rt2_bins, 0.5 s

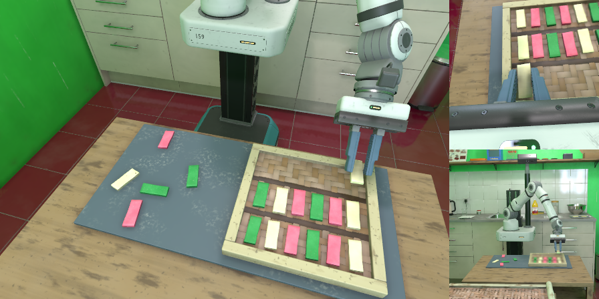R 577 433 845, 71 3 -71, 5 -100 0, 21. Camera 955 308 1242, -64 -23 -73, -31 95 -2

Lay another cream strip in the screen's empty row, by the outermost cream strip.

0 130 128 110 128 128 126 215
